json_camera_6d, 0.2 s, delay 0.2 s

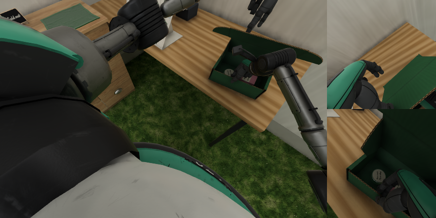R 324 -136 573, -14 45 88, 44 -77 46, 0, tips 16 39 124, 24 52 126, 6 50 124, -10 43 56, -22 42 51. L 324 -297 444, -3 53 85, -68 61 -40, 73, tips 15 -3 124, 24 -91 126, 6 -91 125, -10 -41 65, -22 -39 59. Base. Head 35 59. Camera 1308, -5 -45 -89
{"right": {"position": [0.324, -0.136, 0.573], "rotation": [-0.888, -0.451, 0.095, 0.440, -0.770, 0.463], "gripper": 0.000, "thumb": [0.016, 0.039, 0.124], "index": [0.024, 0.052, 0.126], "middle": [0.006, 0.050, 0.124], "ring": [-0.010, 0.043, 0.056], "little": [-0.022, 0.042, 0.051]}, "left": {"position": [0.324, -0.297, 0.444], "rotation": [0.733, 0.587, -0.343, -0.679, 0.613, -0.404], "gripper": 0.073, "thumb": [0.015, -0.003, 0.124], "index": [0.024, -0.091, 0.126], "middle": [0.006, -0.091, 0.125], "ring": [-0.010, -0.041, 0.065], "little": [-0.022, -0.039, 0.059]}, "base": [0.000, 0.000, 0.000], "head": [0.612, 1.024]}

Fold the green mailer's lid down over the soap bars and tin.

{"right": {"position": [0.325, -0.130, 0.580], "rotation": [-0.888, -0.449, 0.101, 0.440, -0.763, 0.474], "gripper": 0.000, "thumb": [0.020, 0.074, 0.104], "index": [0.018, 0.031, 0.116], "middle": [0.005, 0.033, 0.114], "ring": [-0.010, 0.043, 0.056], "little": [-0.022, 0.042, 0.051]}, "left": {"position": [0.325, -0.298, 0.447], "rotation": [0.734, 0.587, -0.343, -0.679, 0.613, -0.404], "gripper": 0.074, "thumb": [0.016, -0.002, 0.124], "index": [0.024, -0.091, 0.126], "middle": [0.006, -0.091, 0.125], "ring": [-0.010, -0.041, 0.065], "little": [-0.021, -0.039, 0.059]}, "base": [-0.002, 0.000, 0.000], "head": [0.611, 1.024]}
